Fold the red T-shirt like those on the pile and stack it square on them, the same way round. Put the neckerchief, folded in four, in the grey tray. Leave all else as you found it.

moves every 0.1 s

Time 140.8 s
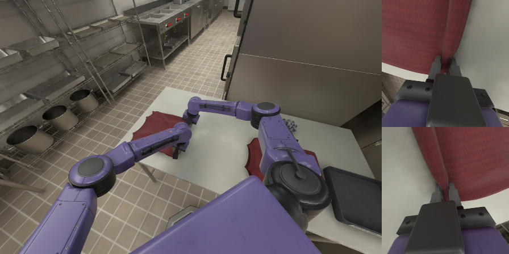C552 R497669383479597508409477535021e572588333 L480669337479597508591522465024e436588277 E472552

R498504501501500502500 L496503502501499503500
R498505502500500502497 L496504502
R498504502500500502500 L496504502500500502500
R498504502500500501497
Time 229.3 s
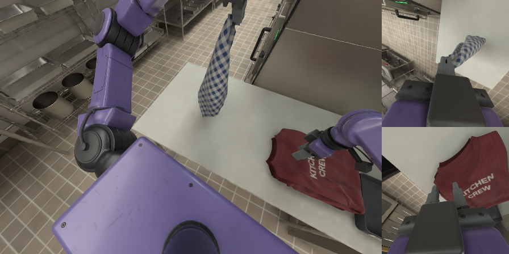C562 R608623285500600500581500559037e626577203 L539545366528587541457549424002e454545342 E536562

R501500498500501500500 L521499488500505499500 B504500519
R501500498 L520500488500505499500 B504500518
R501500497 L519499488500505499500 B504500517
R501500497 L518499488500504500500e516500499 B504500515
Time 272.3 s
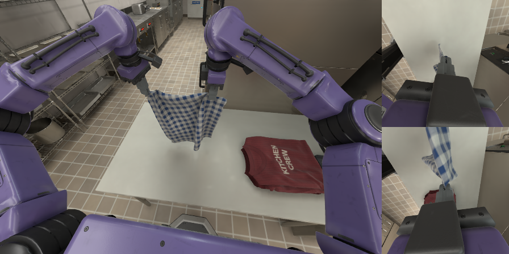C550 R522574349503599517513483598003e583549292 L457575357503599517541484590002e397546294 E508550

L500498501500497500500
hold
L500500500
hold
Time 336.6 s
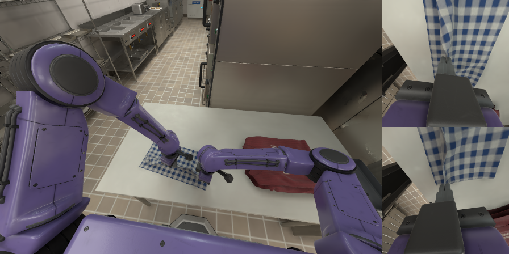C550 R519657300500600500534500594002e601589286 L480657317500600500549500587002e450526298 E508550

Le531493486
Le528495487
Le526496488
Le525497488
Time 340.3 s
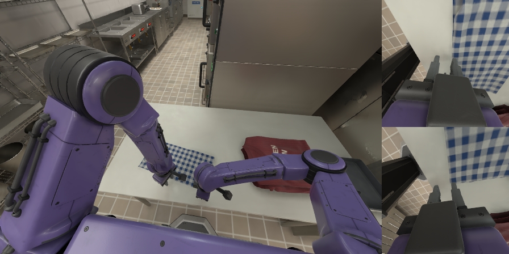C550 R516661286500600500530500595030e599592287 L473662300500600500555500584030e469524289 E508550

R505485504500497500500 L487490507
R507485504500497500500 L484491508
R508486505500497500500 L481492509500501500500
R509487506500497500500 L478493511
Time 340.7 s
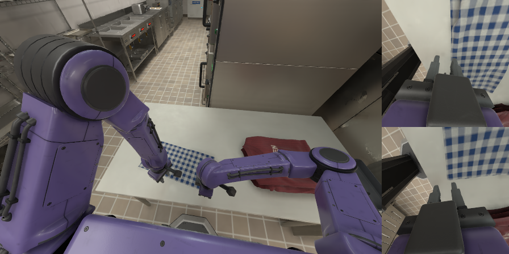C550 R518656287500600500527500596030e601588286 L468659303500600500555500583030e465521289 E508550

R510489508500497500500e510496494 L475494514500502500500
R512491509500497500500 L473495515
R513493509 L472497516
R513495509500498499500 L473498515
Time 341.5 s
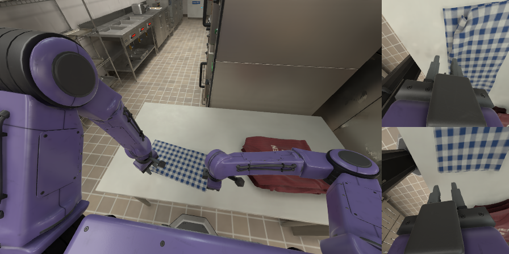C550 R525651292500600500521500598030e608585282 L453657312500600500558500582030e453520292 E508550

R501500500
L500500500
hold
L498500500
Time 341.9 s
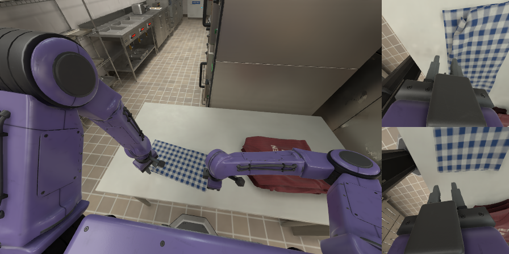C550 R525652293500600500521500598030e608585282 L452657312500600500558500582030e452520292 E508550

L493499504500499500500
L485499508500498500500
L475498514500496500500
L467497517500495500500
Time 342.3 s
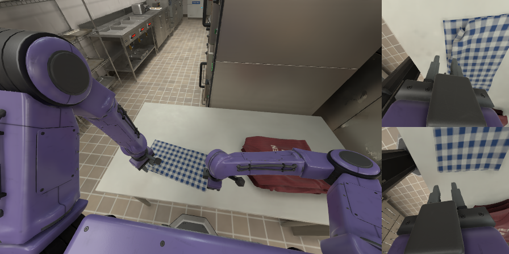C550 R525652293500600500521500598030e607585282 L446656315500600500555500583030e449520293 E508550

L462497520500495500500
L461497520501495500500
R500500500 L461497520501496500500
L462496520500495500500
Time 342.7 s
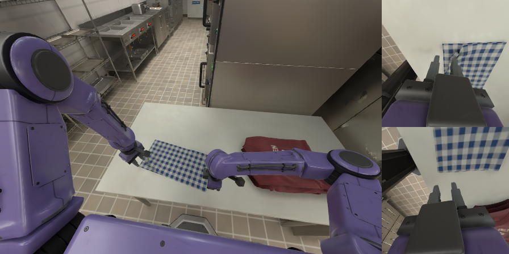C550 R525652293500600500521500598030e608585282 L433655322500600500550499586030e440521294 E508550

L464497518500496500500
L467497517500496500500e479504502
L473498513500497501500e483504501
L480498510500497501500e488503501
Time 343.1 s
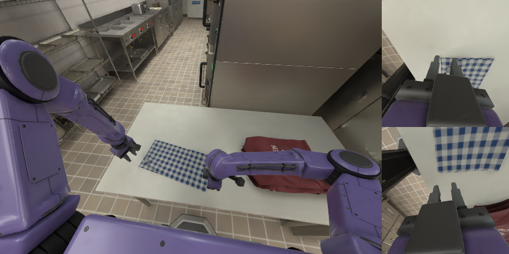C550 R525652293500600500521500598030e608585282 L422654328500600500546500589030e433522295 E508550

L488499506e495502501
hold
hold
hold
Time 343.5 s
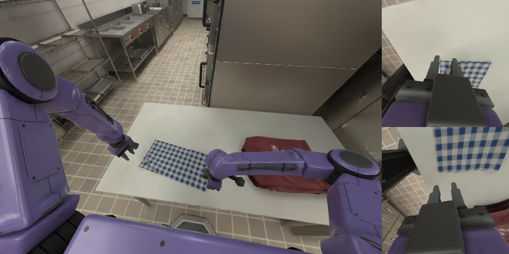C550 R525652293500600500521500598030e608585282 L420654329500600500545500589030e431523295 E508550

hold
L505500499500502500522
L510501499500503500500
L516502499500505500500
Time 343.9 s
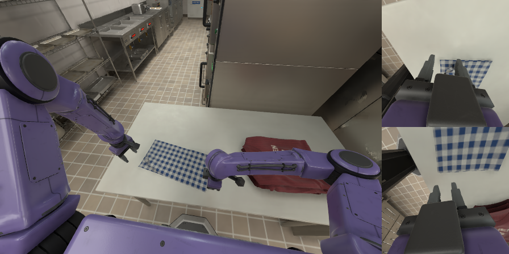C550 R525652293500600500521500598030e608585282 L422654329500600500547500588052e432523295 E508550

L520503499500507500500
L521505500500508500500
L521506500500508500500
L518507500500508500500
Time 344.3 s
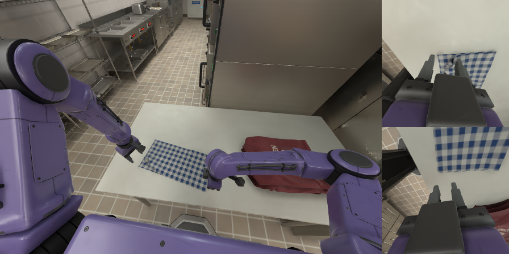C550 R525652293500600500521500598030e608585282 L429656329500600500555500583052e436524296 E508550

L517508499500508499500
L515509499500508499500
L514510500500508499500
L511510500500508500500
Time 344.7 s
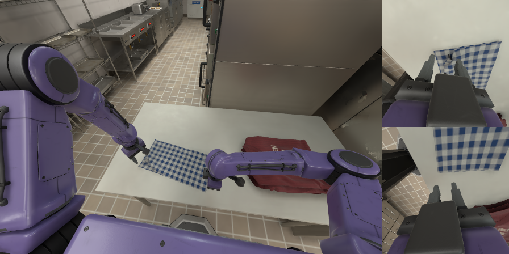C550 R525652293500600500521500598030e608585282 L434659328500600500563500578052e438525298 E508550

L510510500500508500500
L508510501500508500500
L505511501500508500500
L503514501
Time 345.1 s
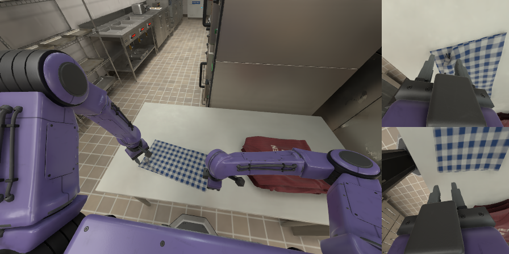C550 R525652293500600500521500598030e608585282 L437663329500600500570500571052e439528300 E508550

L502516501
L501517501
L500515500
L497511496
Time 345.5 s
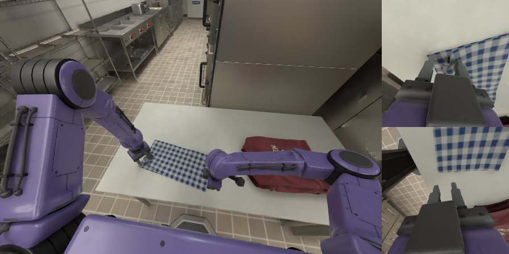C550 R525652293500600500521500598030e608585282 L437668329500600500571500571052e439533304 E508550

L494507493
L490503490
L488501488
L488500488
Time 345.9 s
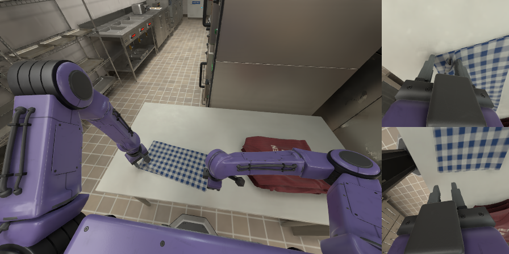C550 R525652293500600500521500598030e608585282 L434670326500600500571500571052e437534304 E508550

L489500490
L491500492
L493500494
hold
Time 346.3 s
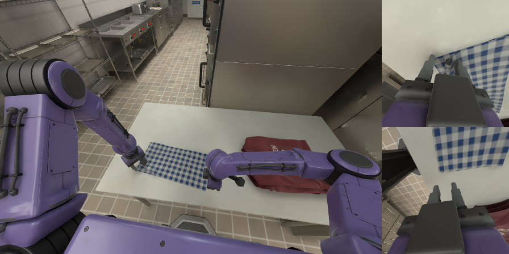C550 R525652293500600500521500598030e608585282 L431670323500600500571500571052e434533303 E508550

L499500498
L500500499
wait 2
L500493500
L501487501
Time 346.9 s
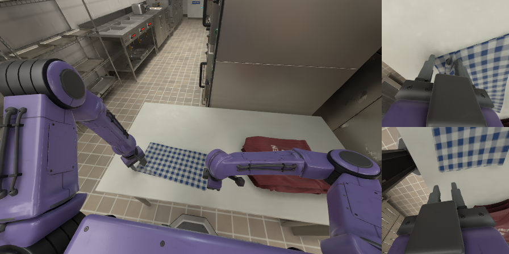C550 R525652293500600500521500598030e608585282 L431669322500600500571500571052e433533303 E508550

L503486504499501501500
L507490507498501502500
L512495513497500503500
L517498517497500504500
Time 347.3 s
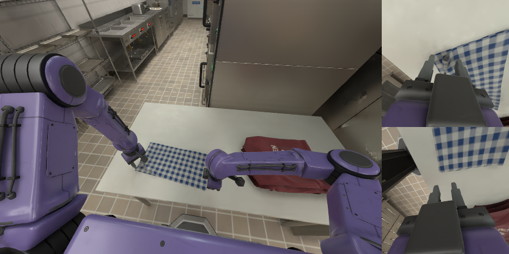C550 R525652293500600500521500598030e608585283 L433665325498600498571503570052e438530302 E508550

L518500517
L516500514498500502500
L510500509
L505499504
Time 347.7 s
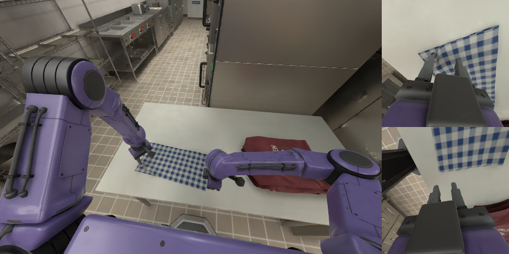C550 R525652293500600500521500598030e607585282 L438665329495600496571506570052e445532303 E508550

hold
L500500500
hold
L500501500500500501497
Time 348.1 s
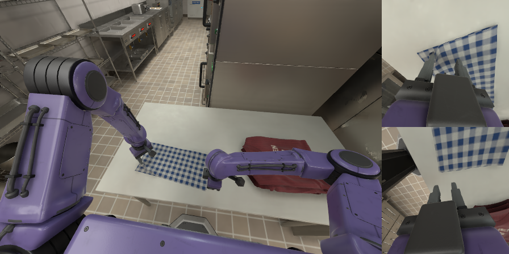C550 R525652293500600500521500598030e608585282 L438665330495600495571507570052e446532303 E508550

L500503500499500501496
L500506500498500502497
L499508500498500503500
L499508500498500503497
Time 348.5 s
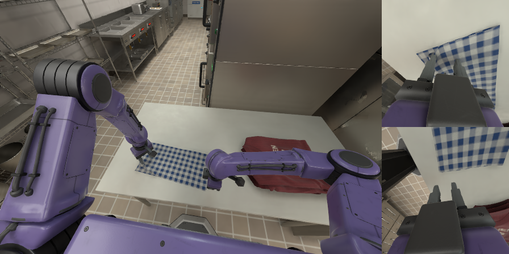C550 R525652293500600500521500598030e608585282 L438667330493600494571509570046e448534304 E508550

L500508500497500503500
L500508500497500503497
L500506500
L500503500499500501497
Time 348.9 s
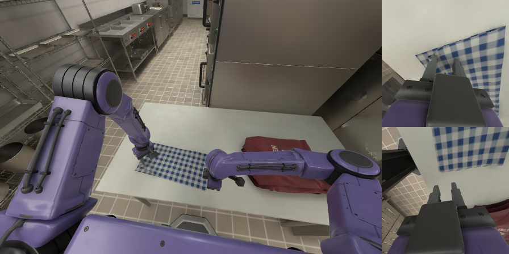C550 R525652293500600500521500598030e608585282 L438670330490599490570514570040e451537306 E508550

hold
L500500500500500500497
hold
L500500500500500500497
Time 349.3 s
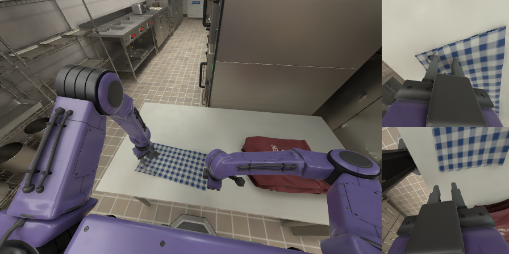C550 R525652293500600500521500598030e608585282 L438670330490599490570514570034e452537306 E508550

hold
L500501500500500500497
hold
L500502499500500500497
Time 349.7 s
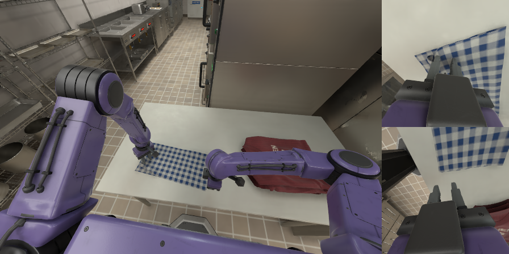C550 R525652293500600500521500598030e608585282 L438670330490599490570514570028e452538306 E508550

L500502499
L500502499500500500497
hold
L499502500500500500497
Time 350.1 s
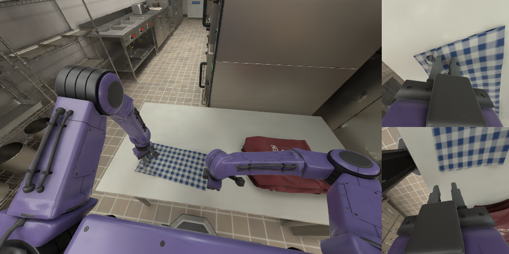C550 R525652293500600500521500598030e608585283 L438670330490599491570514570022e451538306 E508550

hold
L499501499500500500497
hold
L499501499500500500497
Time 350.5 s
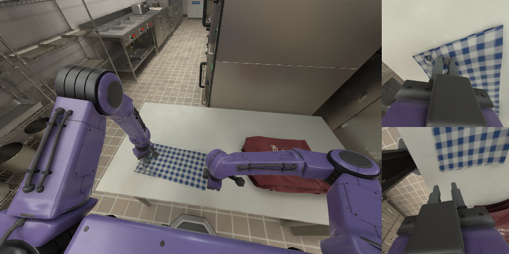C550 R525652293500600500521500598030e608585282 L438670330490599491570514570016e451538306 E508550

L500501500
hold
L500501500
hold
L500502500
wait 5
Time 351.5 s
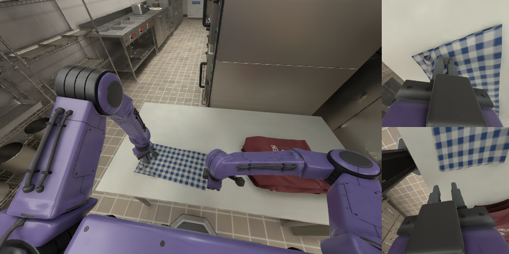C550 R525652293500600500521500598030e608585283 L438671330490599491570513570013e451538306 E508550

L499502499500500500515
L497502497502500498500
L495502495503500497500
hold
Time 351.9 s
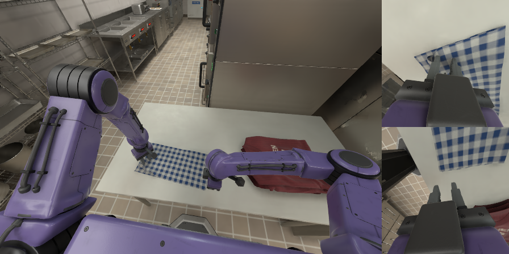C550 R525652293500600500521500598030e607585283 L437670329492599493571511570028e448537306 E508550

L496502497501500499500
hold
hold
hold
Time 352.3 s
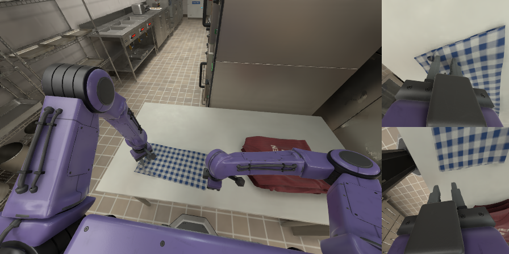C550 R525652293500600500521500598030e607585282 L437670329493600494571509570028e447536306 E508550

hold
hold
L499501499500500500515
L497502497501500499500
L495502496502500498500
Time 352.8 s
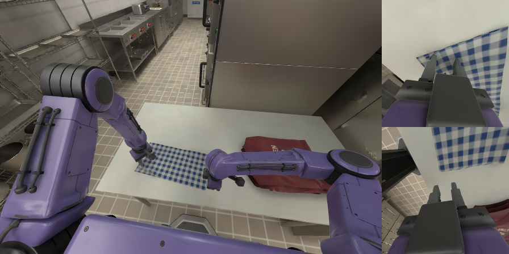C550 R525652293500600500521500598030e607585283 L436670328494600495571508570043e446536306 E508550

L495502496
hold
hold
hold
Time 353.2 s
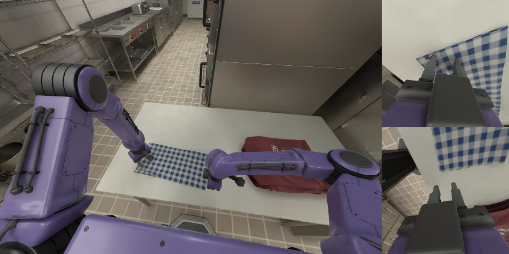C550 R525652293500600500521500598030e608585283 L436671328495600496571506570043e444536306 E508550

hold
hold
L499501499500500500515
L497501497
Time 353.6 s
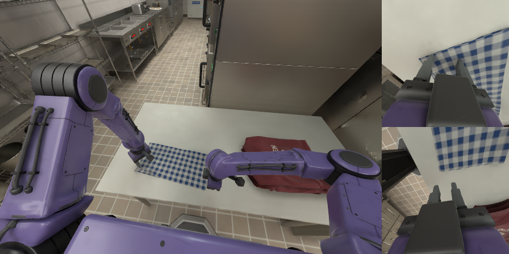C550 R525652293500600500521500598030e608585283 L435670327495600496571506570058e443535306 E508550

L495502495501500499500
hold
hold
hold
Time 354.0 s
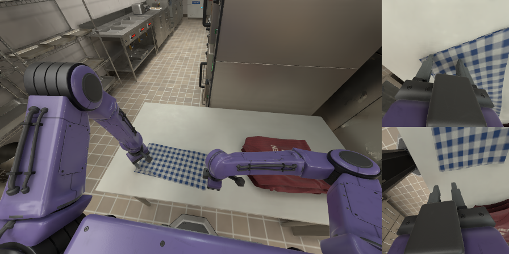C550 R525652293500600500521500598030e608585283 L434671326497600497571504570058e441535305 E508550

L499501499
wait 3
R502497500500498500500 L500493501500500500500
R504495499500497500500 L500483502501500499500
R509490499500494500500 L500472503502502498500
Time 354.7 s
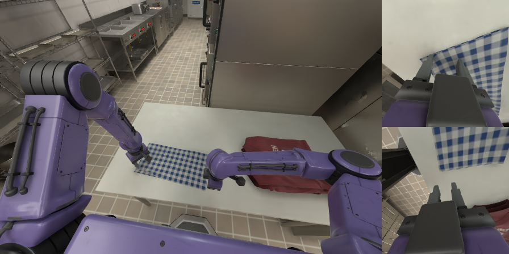C550 R526651292500600500520500598030e608584282 L434669326497600498571504570058e441533304 E508550

R514487499500493500500 L498466501502503497500
R520484501500491500500 L492464501501506498500
R524483504500491500500e522493481 L485465502500507499500
R528482508500491500500 L477468503500509500500
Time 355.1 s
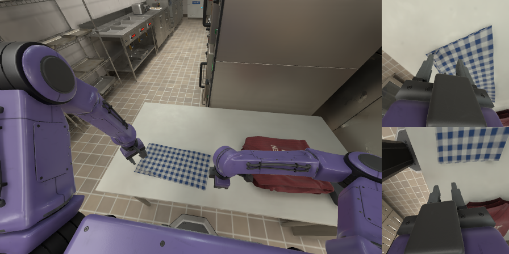C550 R532646293500600500510500599030e614581278 L432657327499600500575501566058e437524297 E508550

R531482511500491500500 L470470504500509500500
R533482513500491500500 L465474505500509500500
R533483514500492499500 L463478505500508500500
R528485513500494499500 L466484504500507500500
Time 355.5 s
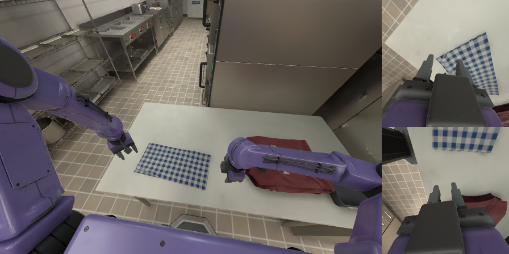C550 R543639297499600500500500600030e622578269 L421647329500600500582500558058e428518289 E508550

R523489510500495499500 L473489503
R514493506 L484495502499503501500
R507497503e503502495
L498499500
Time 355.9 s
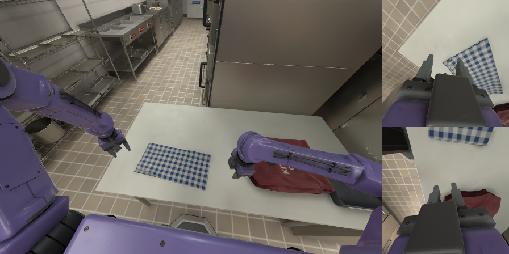C550 R549636300500600500495500600030e625576264 L414644329499600499584501554058e424518287 E508550

L500500500
hold
L500500500
B500500494
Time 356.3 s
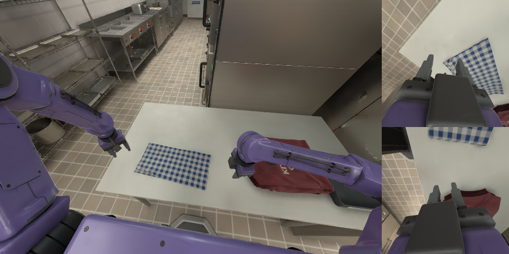C550 R549636300500600500495500600030e625577264 L414644329499600499584501554058e425518287 E508550

B500500484
B500500471
L502500500 B500500460
R502500499 B500500450
